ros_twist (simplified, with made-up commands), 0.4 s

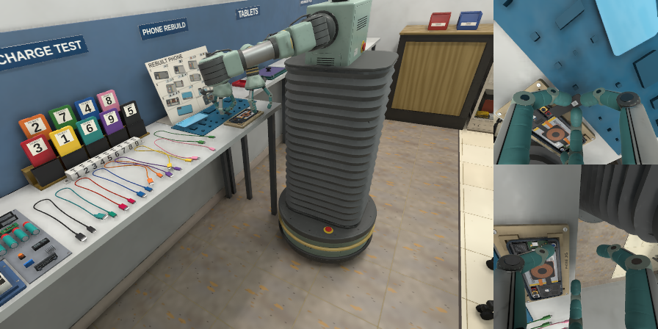R 311 170 848, -22 12 -97, -85 46 25, 73, tips 0 -45 147, 39 22 147, -38 22 146. L 457 260 837, 10 -2 -100, 99 -8 10, 16, tips 0 16 132, 14 -7 132, -14 -7 132. Base. Camera -328 1200 1310, 49 -68 -54, -84 -54 -8

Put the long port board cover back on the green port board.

right_twist: {linear: {x: 0.017, y: -0.035, z: 0.012}, angular: {x: 0.00, y: 0.00, z: 0.13}}
right_gripper: {position: 0.074}
right_thumb: {thumb_x: 0.000, thumb_y: 0.000, thumb_z: 0.000}
right_index: {index_x: 0.000, index_y: 0.000, index_z: 0.000}
right_middle: {middle_x: 0.000, middle_y: 0.000, middle_z: 0.000}
left_twist: {linear: {x: 0.000, y: 0.000, z: 0.000}, angular: {x: 0.00, y: 0.00, z: 0.00}}
left_gripper: {position: 0.001}
left_thumb: {thumb_x: 0.000, thumb_y: 0.000, thumb_z: 0.000}
left_index: {index_x: 0.000, index_y: 0.000, index_z: 0.000}
left_middle: {middle_x: 0.000, middle_y: 0.000, middle_z: 0.000}
cmd_vel: {linear: {x: 0.000, y: 0.000}, angular: {z: 0.000}}
